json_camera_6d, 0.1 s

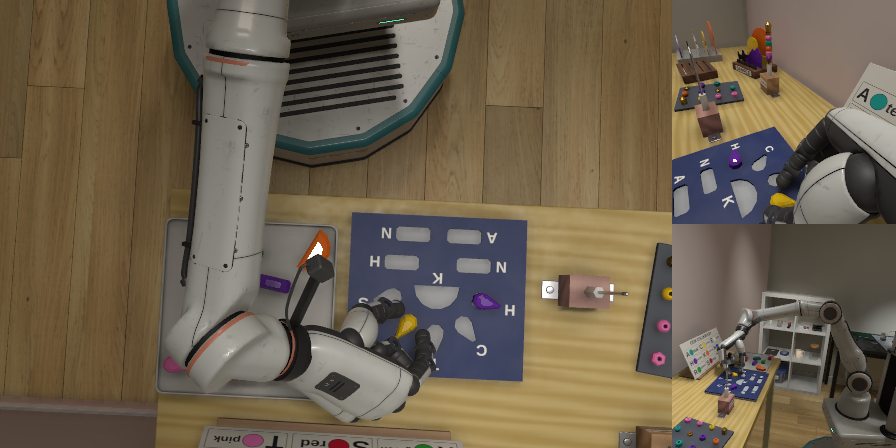R 90 128 965, 41 -29 87, 66 74 -7, 12, tips 21 43 177, 22 91 179, 9 62 102, -14 58 93, -31 57 83. Base. Camera 1011, 0 -7 -100
{"arm": {"position": [0.090, 0.128, 0.965], "rotation": [0.624, -0.603, -0.496, 0.665, 0.744, -0.068], "gripper": 0.012, "thumb": [0.021, 0.043, 0.177], "index": [0.022, 0.091, 0.179], "middle": [0.009, 0.062, 0.102], "ring": [-0.014, 0.058, 0.093], "little": [-0.031, 0.057, 0.083]}, "base": [0.000, 0.000, 0.000]}

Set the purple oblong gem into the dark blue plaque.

{"arm": {"position": [0.089, 0.126, 0.951], "rotation": [0.629, -0.598, -0.497, 0.658, 0.750, -0.068], "gripper": 0.013, "thumb": [0.021, 0.040, 0.177], "index": [0.022, 0.092, 0.178], "middle": [0.009, 0.062, 0.104], "ring": [-0.014, 0.057, 0.094], "little": [-0.031, 0.057, 0.083]}, "base": [0.000, 0.000, 0.000]}
